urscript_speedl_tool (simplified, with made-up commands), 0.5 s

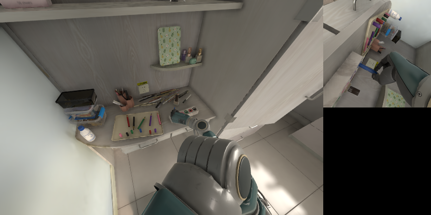R 85 555 473, -15 24 96, -99 3 -16, 1, tips 16 35 125, 16 56 125, 7 45 62, -10 43 56, -22 42 51. Base. Head -53 47. Camera 656, 0 74 68, 100 0 0

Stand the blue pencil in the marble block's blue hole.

speedl(in_tool([0.023, 0.002, 0.006, 0.00, 0.00, 0.00]), a=5)
rq_move(255)
set_thumb([0.000, 0.000, 0.000])
set_index([0.000, 0.000, 0.000])
set_middle([0.000, 0.000, 0.000])
set_ring([0.000, 0.000, 0.000])
set_little([0.000, 0.000, 0.000])
set_base([0.000, 0.000, 0.000])
set_head([0.00, 0.00])
